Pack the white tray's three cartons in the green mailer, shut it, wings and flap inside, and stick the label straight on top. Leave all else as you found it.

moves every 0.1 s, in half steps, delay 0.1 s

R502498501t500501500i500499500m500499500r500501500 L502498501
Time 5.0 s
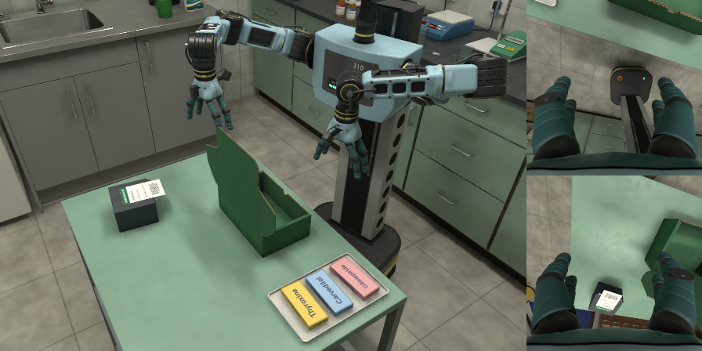C537 R463658530500600500574500432112t519434631i519566631m481566631r481434631e474616605 L554670493500600500427500568111t519566631i519434631m481434631r481566631e630607487

R501498508500490500500t500512500i500488500m500488500r500512500
R501500516500472500500
R501500526500452500500t500511499i500489499m500489499r500511499 L500500503
R503500534500436500500t500511499i500490499m500490499r500510499
R501498540500424500500t500511500i500489500m500489500r500511500
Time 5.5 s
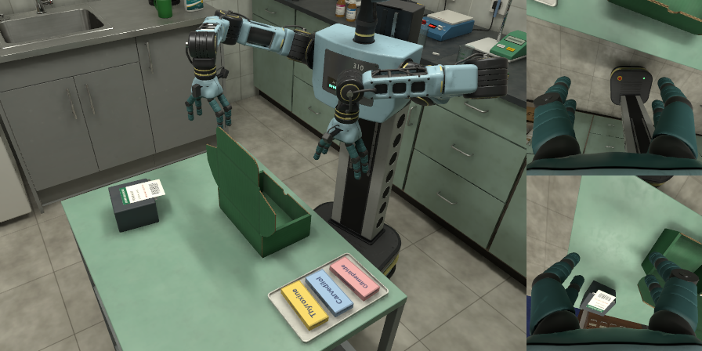C537 R463658532500600500585500448089t519448631i519553631m481553631r481447631e473617607 L554670493500600500427500568111t519566631i519434631m481434631r481566631e630607487

R502498543500420500500t500505501i500493501m500493501r500507501e489506536
R502498543500418500500t500514500i500479500m500479500r500521500e491504537
R503500541500420500500t500505500i500493500m500493500r500507500e492506536
R503500541501420498500t500514498i500479497m500479497r500521497e491510533
R503500541501420498500t500494499i500507499m500507499r500493499e492510531
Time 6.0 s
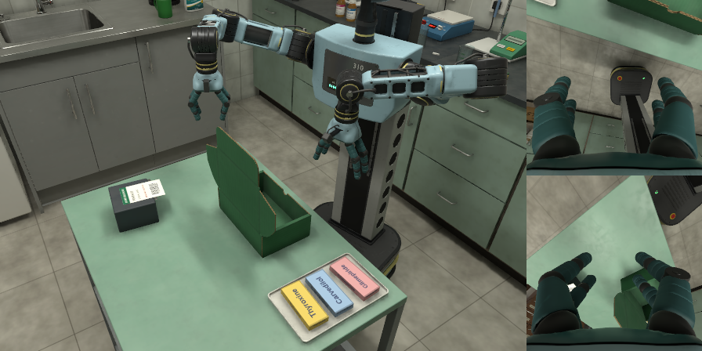C537 R463658541500600499600501507057t519463631i519536632m481536632r481464632e471618616 L554670493500600500427500568111t519566631i519434631m481434631r481566631e629607487

R503498541500418500500t500493500e493510534
R503498541500418500500e495510535
R502498538500426500500i500506500m500506500r500494500
R503500534502436501500
R503500524502456501500
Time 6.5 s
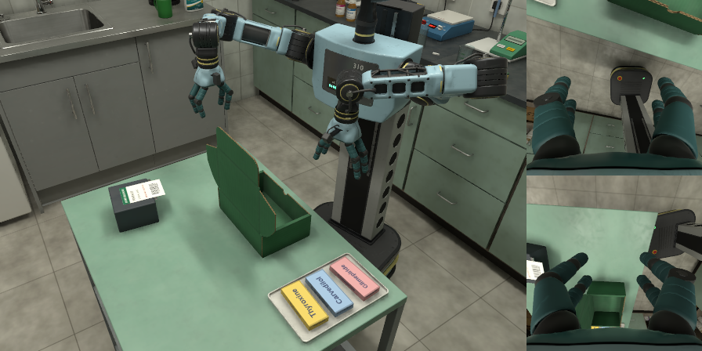C537 R463658550500600499578501562068t519457631i519542631m481542631r481458631e469620624 L554670493500600500427500568111t519566631i519434631m481434631r481566631e629607486

hold
R502498504501492498500
R502498501
hold
hold
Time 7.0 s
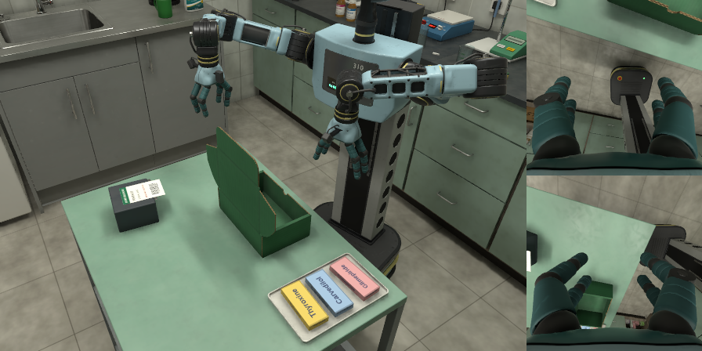C537 R463658552500600500568500574069t519457631i519543631m481543631r481457631e469622626 L554670493500600500427500568111t519566631i519434631m481434631r481566631e629607486

B501504497
B504513491
B509526482
B513538473
B516547466
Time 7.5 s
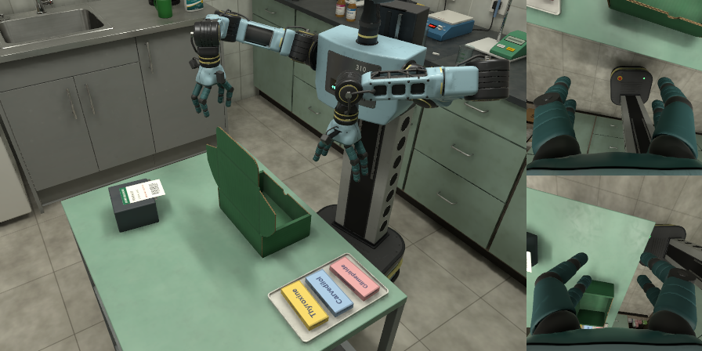C537 R465658551501600500571500571069t519457631i519543631m481543631r481457631e472621624 L553670488500600500429501571111t519566631i519434631m481434631r481566631e629607480

B519554462
B520558459
B520558458
B520555461
B518549465
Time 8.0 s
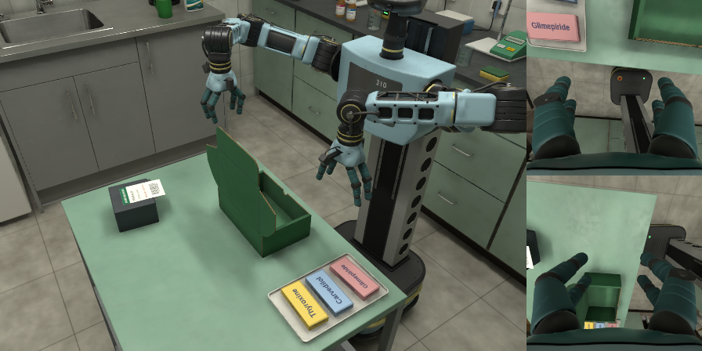C537 R474658540500600500580500559069t519457631i519543631m481543631r481457631e491622614 L551670466500600500441500580111t519566631i519434631m481434631r481566631e625607449

B514541471
B510530478
B506518487
hold
hold
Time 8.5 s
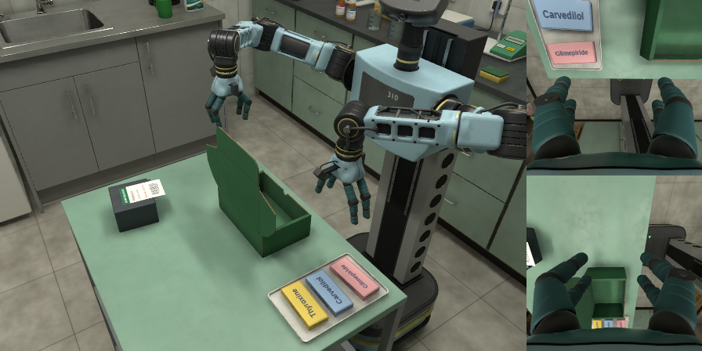C537 R477658534500600500585500553069t519457631i519543631m481543631r481457631e502622605 L548670453500600500447500585111t519566631i519434631m481434631r481566631e619607427

hold
hold
hold
hold
hold
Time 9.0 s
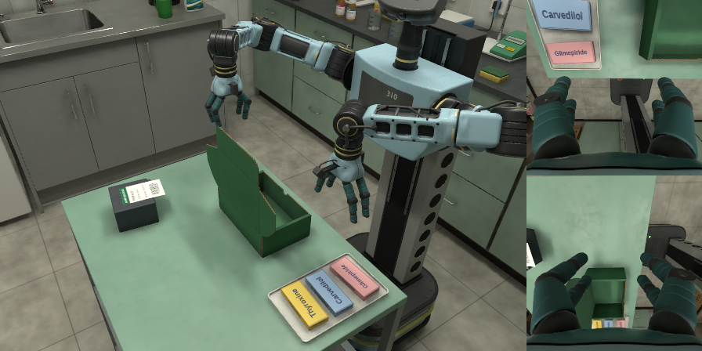C537 R477658534500600500585500553069t519457631i519543631m481543631r481457631e502622605 L548670454500600500447500585111t519566631i519434631m481434631r481566631e620607427

hold
L505506493500526500500t500498501i500503501m500503501r500497501
L506512485500556500500t500492503i500513504m500513504r500487504
L508518479500590500500t500496501i500506502m500506502r500494502
L507518476500612500500t500489503i500517504m500517504r500483504e508526486
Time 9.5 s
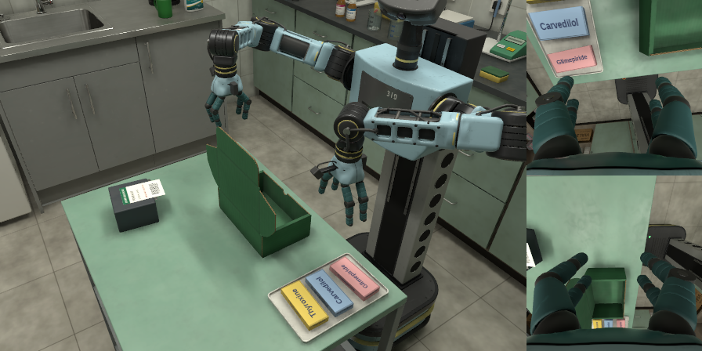C537 R477658535500600500585500553069t519457631i519543631m481543631r481457631e502622605 L549671452500600500466500594105t519562633i519440633m481440633r481560633e620608426

L507518476500626500500t500500498i500498497m500498497r500502497e509524487
L507518476499630502500t500501498i500497497m500497497r500503497e508524489
L509520477499630502500t500502498i500495497m500495497r500505497e511526488
L509520477500630500500t500498499i500501499m500501499r500499499e510526490
L508520474498630499500t500497499i500503499m500503499r500497499e507526490
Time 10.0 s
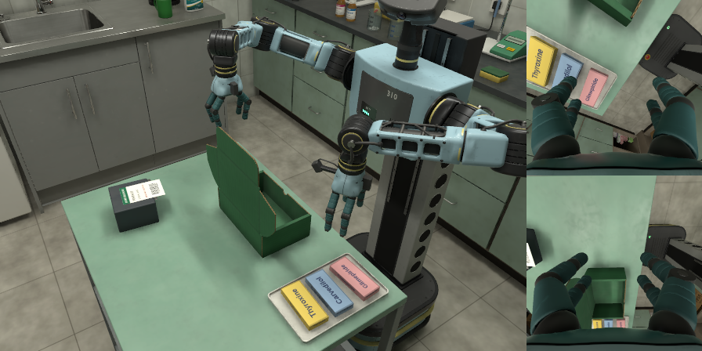C537 R477658535500600500585500553069t519457631i519543631m481543631r481457631e502621605 L550676447500600500558500582101t519559632i519442632m481442632r481558632e623614423

L507518476498630499500t500497499i500503499m500503499r500497499e507526490
L507518476500630500500t500496500i500504500m500504500r500496500e509522491
L509518477500630500500t500493501i500509501m500509501r500491501e510520493
L507518476500630500500t500484501i500523501m500523501r500477501e509518494
L507520476500632500500t500496500i500504500m500504500r500496500e509518494
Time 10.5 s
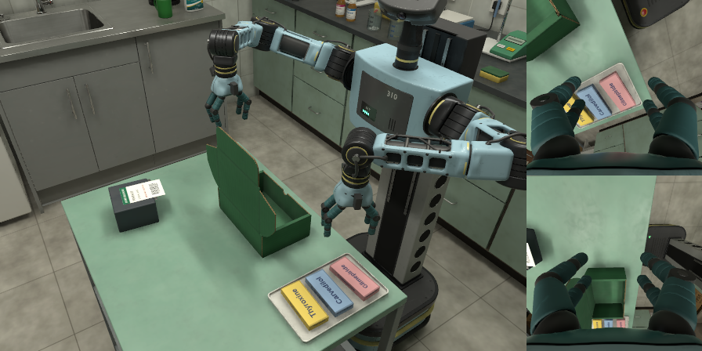C537 R477658534500600500585500553069t519457631i519543631m481543631r481457631e502621605 L552680441500600500600500495085t519551632i519450632m481450632r481550632e625620421

L507520476500632500500t500499499i500502499m500502499r500498499e509520494
L507518476499630502500t500501499i500495499m500495499r500505499e508518496
L509518477497630500500i500498499m500498499r500502499e508516496
L509518477497630500500t500497500i500501500m500501500r500499500e507512497
L509520477498630499500t500494500i500509500m500509500r500491500
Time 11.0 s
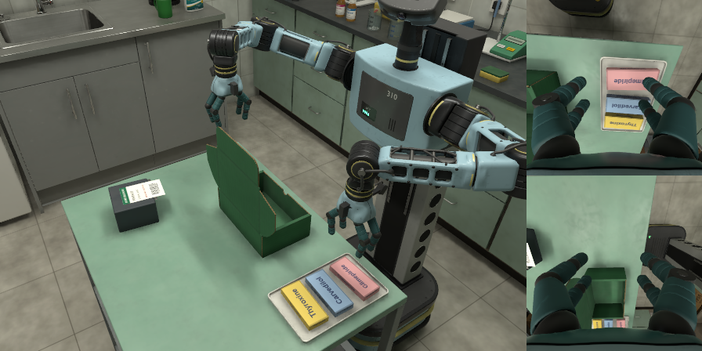C537 R477658534500600500585500553069t519457631i519543631m481543631r481457631e502622605 L553685435500600500549500413074t519546631i519455631m481455631r481545631e628624420

L507518476500630500500t500496500i500504500m500504500r500496500
L507518476500630500500t500491500i500512499m500512499r500488499
L507518476500628500500t500497500i500502500m500502500r500498500e507512497
L507520476497618500500t500493500i500510499m500510499r500490499e506506499
L508518479497602500500t500499500i500501500m500501500r500499500
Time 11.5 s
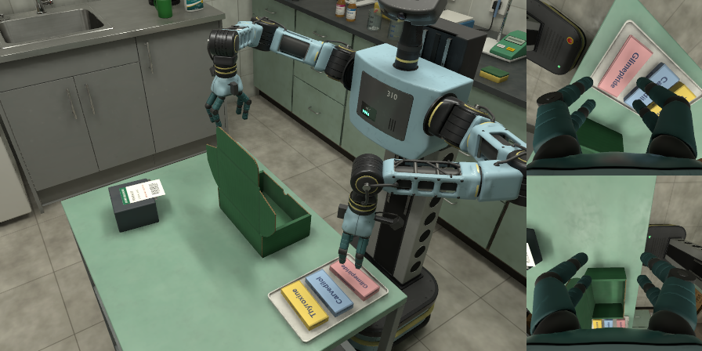C537 R477658534500600500585500553069t519457631i519543631m481543631r481457631e502622605 L554689430500600501453501412057t519537631i519464631m481464631r481536631e630628419

L508518479497576500500i500499500m500499500r500501500
L508516479500550500500
L506510485500526500500
L505504493500512500500
hold
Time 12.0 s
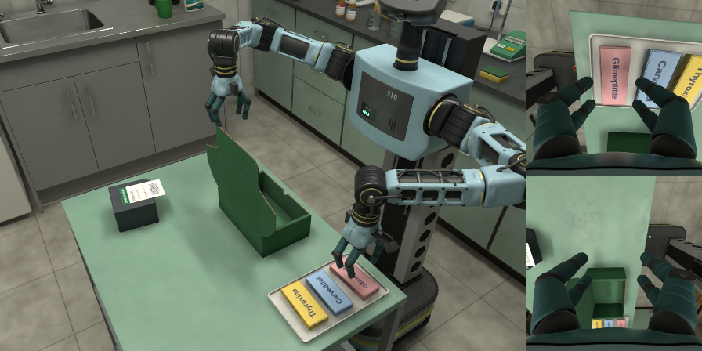C537 R477658534500600500585500553069t519457631i519543631m481543631r481457631e502622605 L556693425500600500419500442055t519536631i519464631m481464631r481536631e632629419

hold
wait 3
L500498503
L502498504
hold
hold
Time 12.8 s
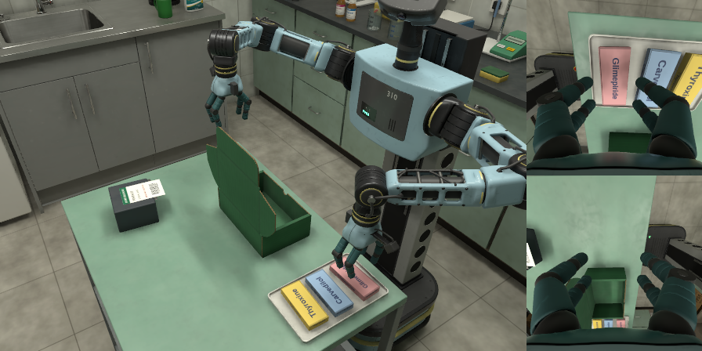C537 R477658534500600500585500553069t519457631i519543631m481543631r481457631e502622605 L556693425500600500418500443055t519536631i519464631m481464631r481536631e632629419

hold
L502512501
L500528500
L500546500
L501556498
L502552501
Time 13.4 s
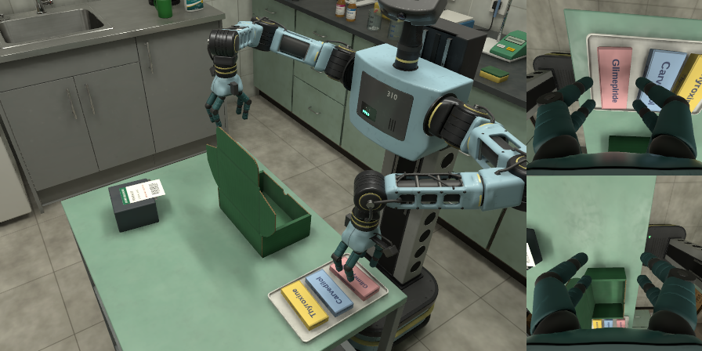C537 R477658534500600500585500553069t519457631i519543631m481543631r481457631e502622605 L556697425500600500418500443055t519536631i519464631m481464631r481536631e631631419

L502540501
L502522501
hold
L502502501
Lt500495500i500505500m500505500r500495500
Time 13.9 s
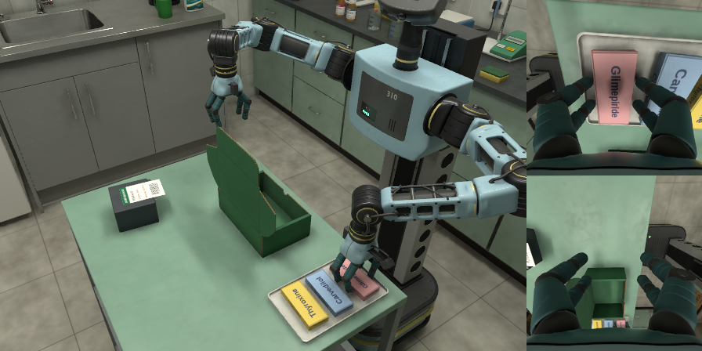C537 R477658534500600500585500553069t519457631i519543631m481543631r481457631e502622605 L556705425500600500418500443055t519536631i519464631m481464631r481536631e630633419

hold
L502500501t500495500i500505500m500505500r500495500
Lt500501500i500501500m500501500r500499500
Lt500495499i500508499m500508499r500492499
Lt500490498i500516497m500516497r500485497
Lt500486497i500521495m500521495r500479495
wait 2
L502484501
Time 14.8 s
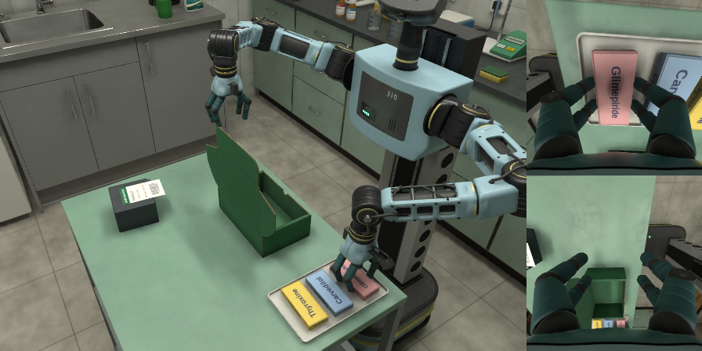C537 R477658534500600500585500553069t519457631i519543631m481543631r481457631e502622605 L556705425500600500418500443045t519531630i519469631m481469631r481531631e630633419

L500466503
L494438508e496480502
L482418519e485468504
L458414542e457462506
L434422561e426458511
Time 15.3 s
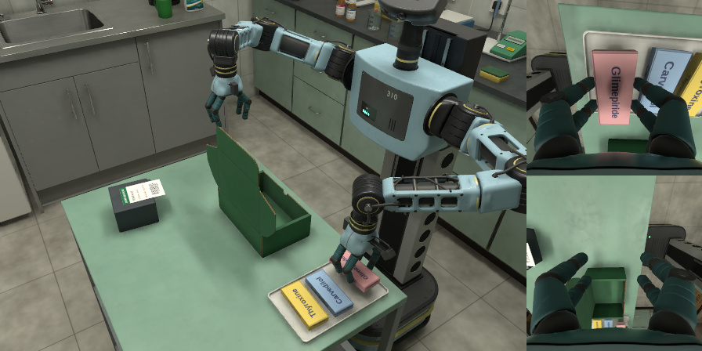C537 R477658534500600500585500553069t519457631i519543631m481543631r481457631e502621605 L554696426500600500418500443045t519531630i519469631m481469631r481531631e630630419

L415436579500502500500e404458518
L408448589500504500500e393460527
L405464597
L404480601
L403492603502502501500
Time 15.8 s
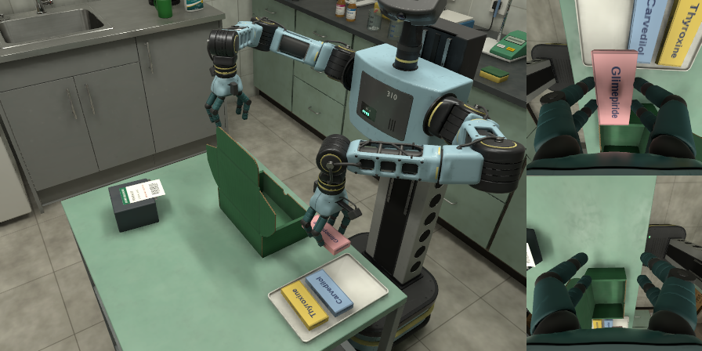C537 R477658534500600500585500553069t519457631i519543631m481543631r481457631e502622605 L536683442501600499417500444045t519531630i519469631m481469631r481531631e610621423

L403498605500504503500e387492562
L403502605e390498572
L404502604e395506580
L413502595500502503500e406514581
L424504583e422514579
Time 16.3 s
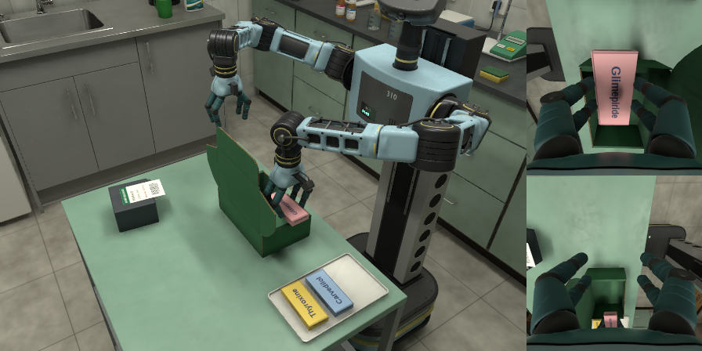C537 R477658535500600500585500553069t519457631i519543631m481543631r481457631e502621605 L514682465501600499416501446045t519531630i519469631m481469631r481531631e585620437

L442502564500502503500e444512566
L460502545e461510548
L479500522
L494500508
L500500500
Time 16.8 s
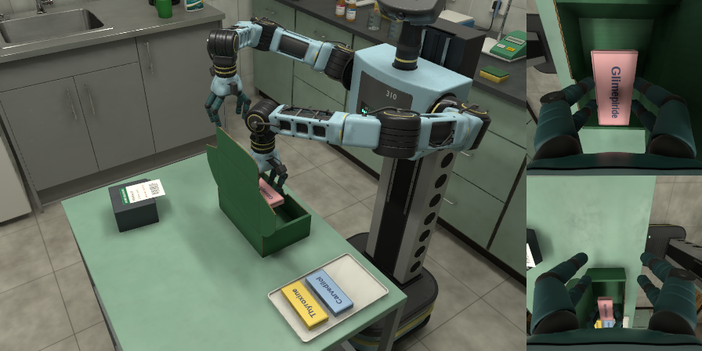C537 R477658535500600500585500553069t519457631i519543631m481543631r481457631e502621605 L501682479501600500416501447045t519531630i519469631m481469631r481531631e572622451

hold
hold
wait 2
L504500498
L505500496
hold
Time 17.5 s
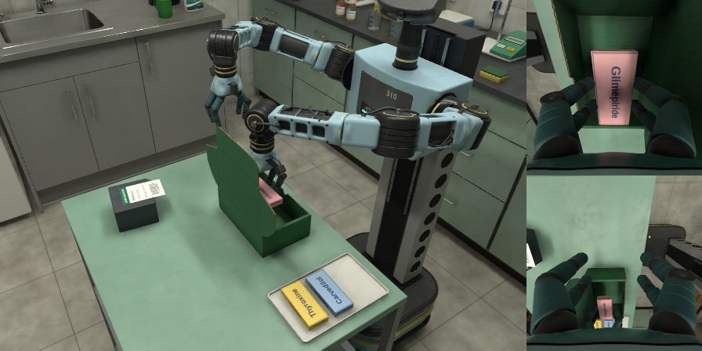C537 R477658535500600500585500553069t519457631i519543631m481543631r481457631e502621605 L501682479500600500415500447045t519531630i519469631m481469631r481531631e572622451

L504498498
hold
hold
L503512500
L503532500
L503558500
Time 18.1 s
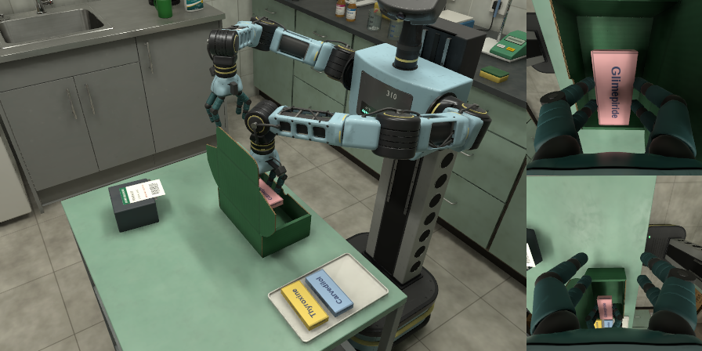C537 R477658535500600500585500553069t519457631i519543631m481543631r481457631e502621605 L501684479500600500416500447045t519531630i519469631m481469631r481531631e572622450

L501578498
L503588500e492538501
L503584500
L503566500
L504546498t500491499i500515497m500515497r500485497
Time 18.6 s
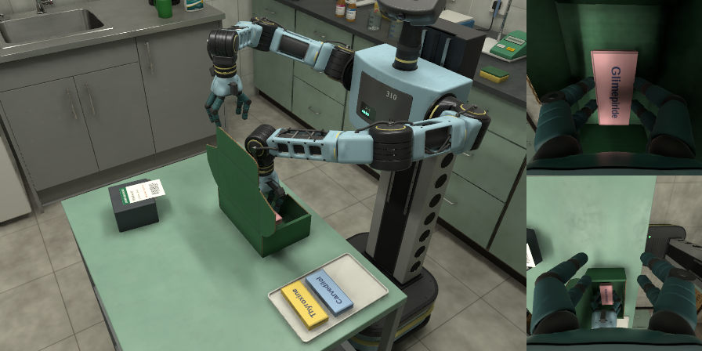C537 R477658535500600500585500553069t519457631i519543631m481543631r481457631e502622605 L501701479501600500415500447045t519531630i519469631m481469631r481531631e571630450

L504524498t500497499i500505499m500505499r500495499
L503510500t500501500i500499500m500499500r500501500
L503502500t500503500i500497500m500497500r500503500
L503500500500502500500t500505500i500495500m500495500r500505500
Lt500505500i500495500m500495500r500505500
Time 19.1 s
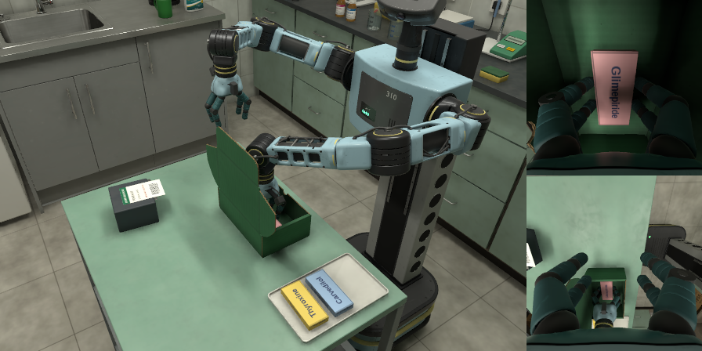C537 R477658535500600500585500553069t519457631i519543631m481543631r481457631e502622605 L501706479500600500415500447051t519533631i519466631m481466631r481533631e570633450

hold
Li500498500m500498500
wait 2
L504484498
L506464495
L508432489
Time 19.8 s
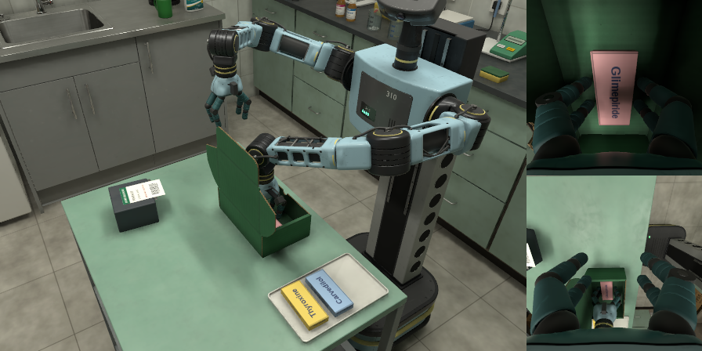C537 R477658535500600500585500553069t519457631i519543631m481543631r481457631e502622605 L501705479500600500415500447059t519538631i519462631m481462631r481538631e570633450

L514408480e518456486
L525394464e530446475
L539394442e545446461
L556422414e563462442
L569454392e577480429
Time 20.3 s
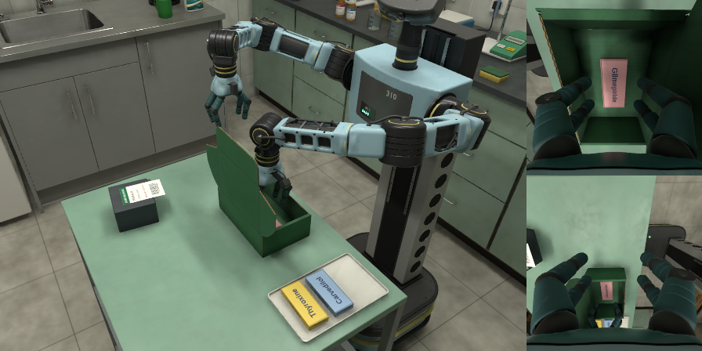C537 R477658535500600500585500553069t519457631i519543631m481543631r481457631e502621605 L505686473500600500415499447059t519538631i519462631m481462631r481538631e576623445

L577482378501502498500e586494426
L580498373e590504432
L581506371e590512439
L580512373498502499500e589516448
L578526376498502499500e583520456
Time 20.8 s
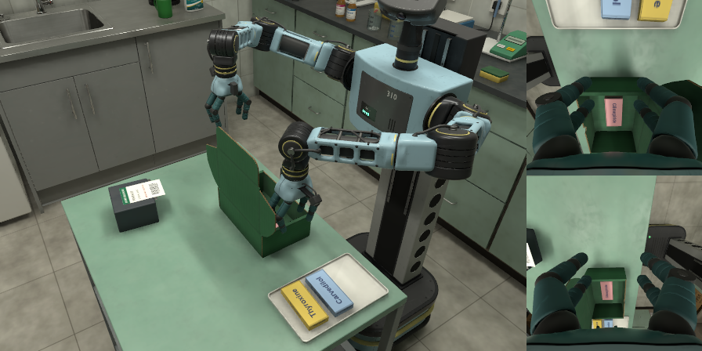C537 R477658535500600500585500553069t519457631i519543631m481543631r481457631e502622605 L521681447499600500415500448059t519538631i519462631m481462631r481538631e596621429

L576538379t500499500i500502500m500502500r500498500e577526464
L567548391i500501500m500501500r500499500e564528472
L560550405500502497500
L545542429
L532530452
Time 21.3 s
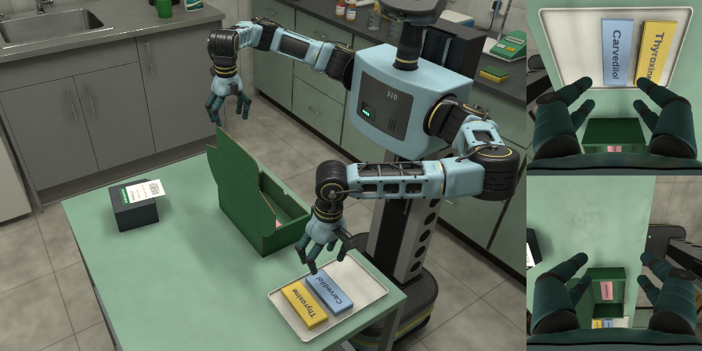C537 R477658534500600500585500553069t519457631i519543631m481543631r481457631e502621605 L536689422500600500414500449057t519537631i519463631m481463631r481537631e613626421

L518516474
L510506490
hold
hold
hold
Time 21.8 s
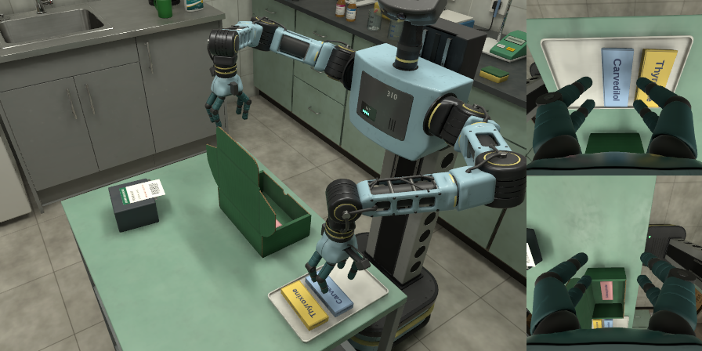C537 R477658534500600500585500553069t519457631i519543631m481543631r481457631e502621605 L540693415500600500414500450057t519537631i519463631m481463631r481537631e616629420

hold
hold
L499498504
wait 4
L502512501
L502528501
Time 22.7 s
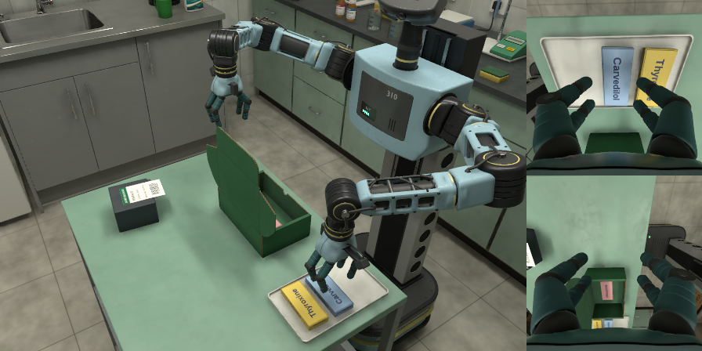C537 R477658534500600500585500553069t519457631i519543631m481543631r481457631e502621605 L540693415500600500414500450057t519537631i519463631m481463631r481537631e616628420

L502546501
L502556501
L502550501
L502538501e494508501
L502522501
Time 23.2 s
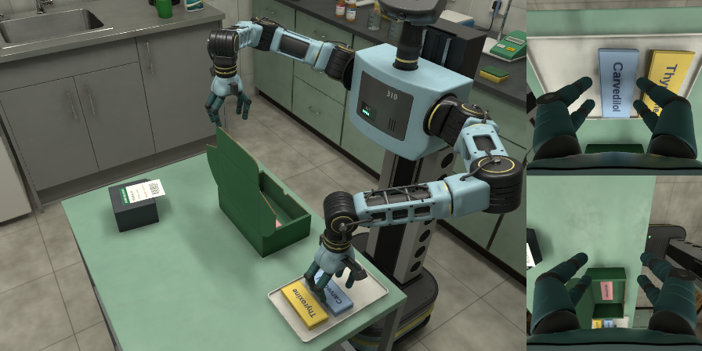C537 R477658534500600500585500553069t519457631i519543631m481543631r481457631e502621605 L540703415501600500414501449057t519537631i519463631m481463631r481537631e615632420

hold
hold
Lt500494500i500506500m500506500r500494500
Lt500498500i500503500m500503500r500497500
L502500501t500494500i500510499m500510499r500490499
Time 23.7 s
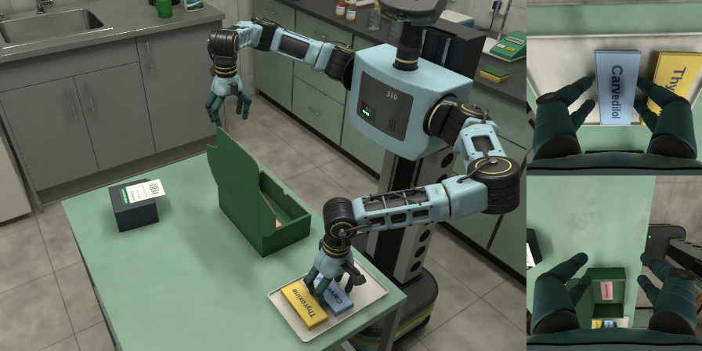C537 R477658534500600500585500553069t519457631i519543631m481543631r481457631e502622605 L540706415500600500414500450055t519536631i519464631m481464631r481536631e614632420

Li500505500m500505500r500495500
Lt500499500i500499500m500499500r500501500
Lt500496500i500507499m500507499r500492499
Lt500491499i500516497m500516497r500484497
Lt500487498i500522495m500522495r500478495
hold
Lt500488497
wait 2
L502484501
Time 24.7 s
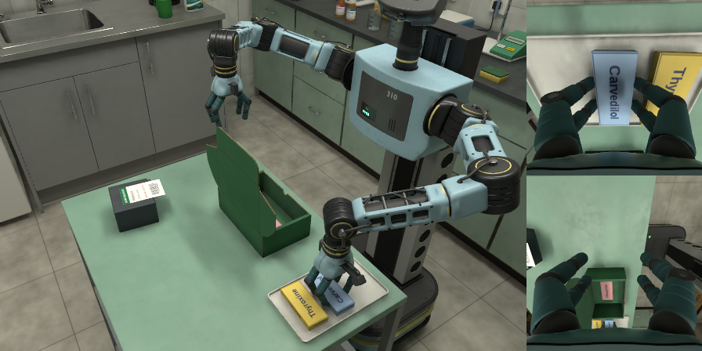C537 R477658534500600500585500553069t519457631i519543631m481543631r481457631e502622605 L540706415500600500414500450045t519531630i519469631m481469631r481531631e614632420

L500466503
L497440510
L489420522
L474414548
L458418573e458464517
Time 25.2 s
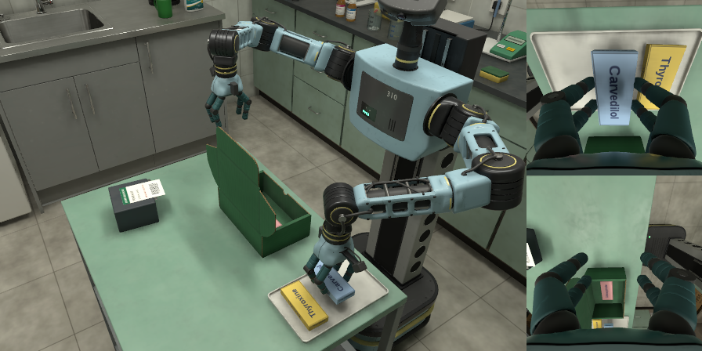C537 R477658534500600500585500553069t519457631i519543631m481543631r481457631e502622605 L539695418500600500414500449045t519531630i519469631m481469631r481531631e615630420

L446432597500500500500e441462524
L438446608500498500500e429466531
L435464616e420476537
L431478618e414482545
L430490620502498501500e410490551
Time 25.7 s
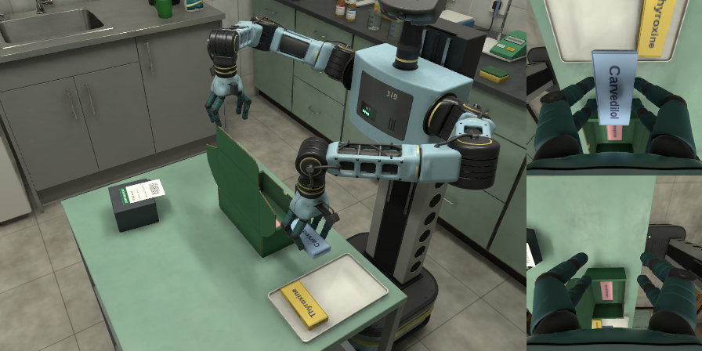C537 R477658535500600500585500553069t519457631i519543631m481543631r481457631e502621605 L526682439500600499414500449045t519531630i519469631m481469631r481531631e603622425

L429498621e410496558
L429502621e409502566
L430502620e414504574
L437502610500498503500e424506573
L445502596e433512570
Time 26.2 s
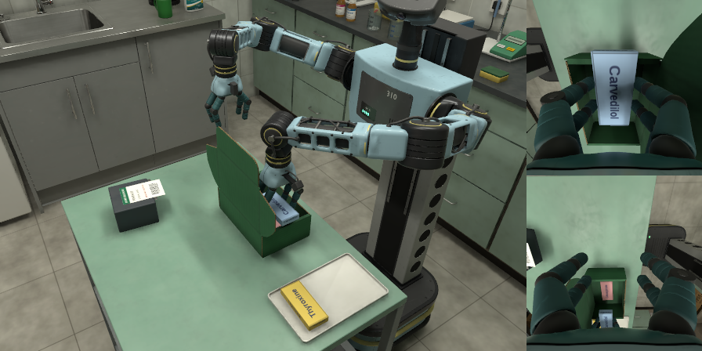C537 R477658535500600500585500553069t519457631i519543631m481543631r481457631e502621605 L509682466501600500415501448045t519531630i519469631m481469631r481531631e583621439

L458502573e448510559
L471500551
L486500527
L496500509
hold
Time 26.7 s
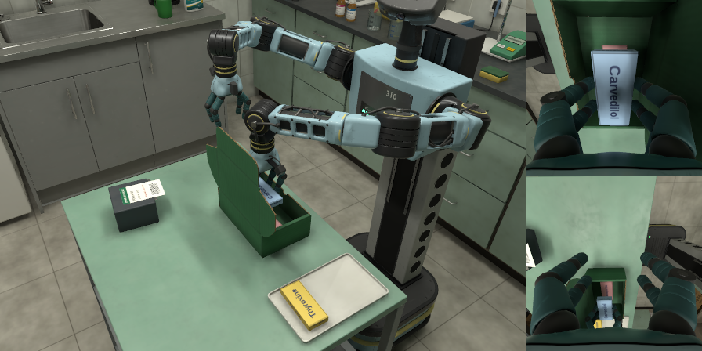C537 R477658535500600500585500553069t519457631i519543631m481543631r481457631e502621605 L501682479500600500415500447045t519531630i519469631m481469631r481531631e572622451

hold
hold
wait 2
L505500496
hold
hold
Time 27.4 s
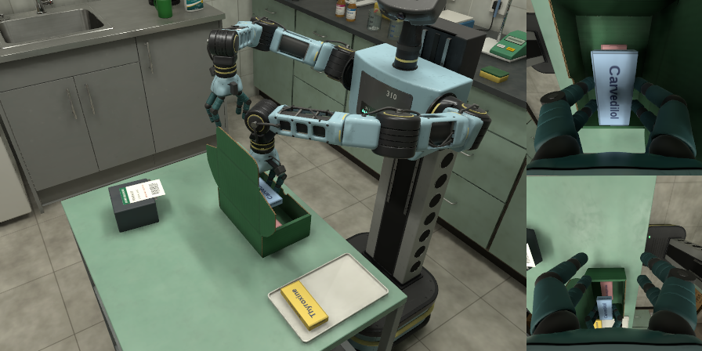C537 R477658535500600500585500553069t519457631i519543631m481543631r481457631e502621605 L501683479500600500415500447045t519531630i519469631m481469631r481531631e572622451

hold
L503498500
hold
L503500500
L503510500
L503526500
L503548500
L503564500
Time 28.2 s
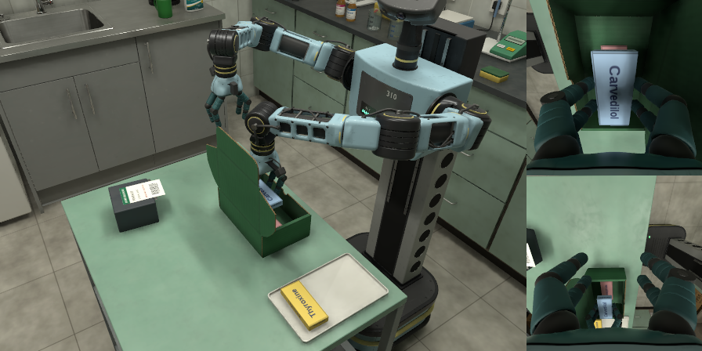C537 R477658535500600500585500553069t519457631i519543631m481543631r481457631e502621605 L501684479500600500415500447045t519531630i519469631m481469631r481531631e572623450

L503572500e493532500
L503568500e490530503
L504554501e493524503
L504538501t500491499i500515497m500515497r500485497e493520503
L504522498t500497499i500505499m500505499r500495499
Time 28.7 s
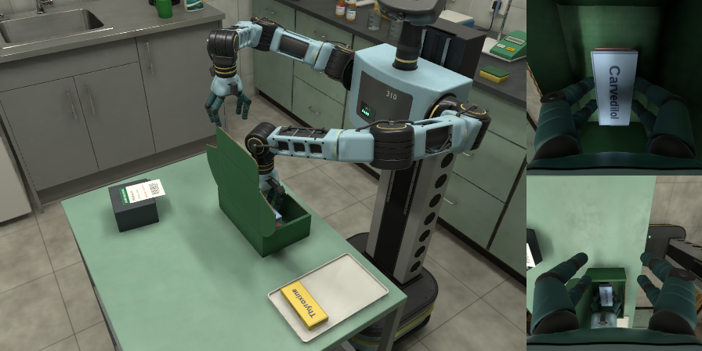C537 R477658535500600500585500553069t519457631i519543631m481543631r481457631e502621605 L501699479500600500415500447045t519531630i519469631m481469631r481531631e571629450

Lt500501500i500499500m500499500r500501500
Lt500503500i500497500m500497500r500503500
L503500500t500505500i500495500m500495500r500505500
Lt500505500i500495500m500494500r500505500
Lm500496500
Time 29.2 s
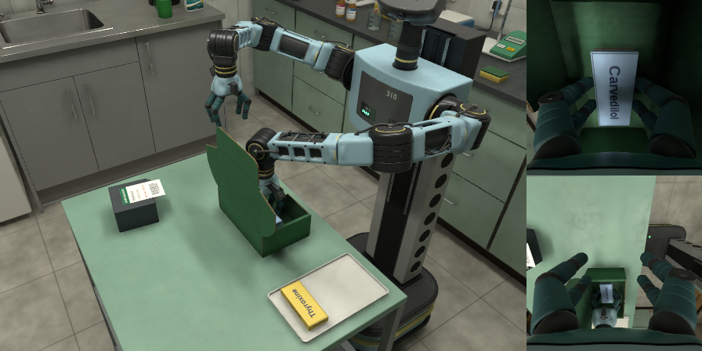C537 R477658535500600500585500553069t519457631i519543631m481543631r481457631e502622605 L501702479500600500415500447052t519534631i519466631m481466631r481534631e571631450

Li500498500m500498500r500502500
hold
hold
L505482496
L507464493
L512432484
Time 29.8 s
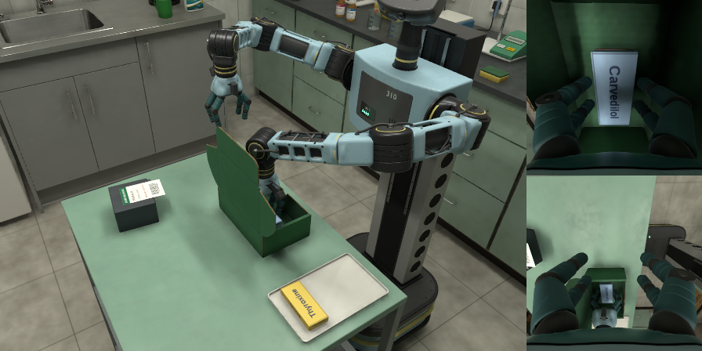C537 R477658535500600500585500553069t519457631i519543631m481543631r481457631e502622605 L501700478500600500415500447059t519538631i519463631m481463631r481538631e571630450

L518410474e519458484
L534404448e540452465
L553414422e557458447
L567444395501502498500e573474432
L576474379e584490427
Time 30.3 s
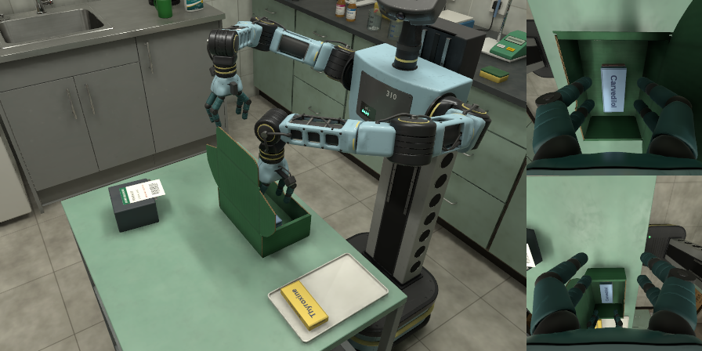C537 R477658535500600500585500553069t519457631i519543631m481543631r481457631e502622605 L508682468499600500415499447059t519538631i519463631m481462631r481538631e578622443

L580494373500502497500e586502431
L581502371500502497500e588508438
L578506369e587512446
L569512368500502497500e577518457
L545526363498502499500e550524471
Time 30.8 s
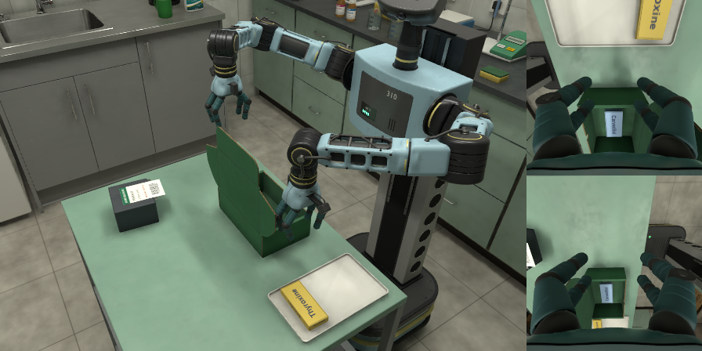C537 R477658535500600500585500553069t519457631i519543631m481543631r481457631e502621605 L524681440499600500414499449059t519538631i519463631m481462631r481538631e598621428

L521538363498504499500e519532484
L497548373e490530497
L484548388
L481540416
L486530441
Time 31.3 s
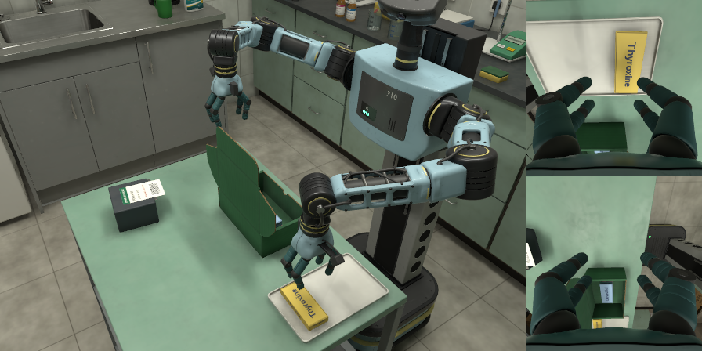C537 R477658534500600500585500553069t519457631i519543631m481543631r481457631e502621605 L527690412500600501413501450059t519538631i519462631m481462631r481538631e603627424

L493516468
hold
hold
hold
hold
hold
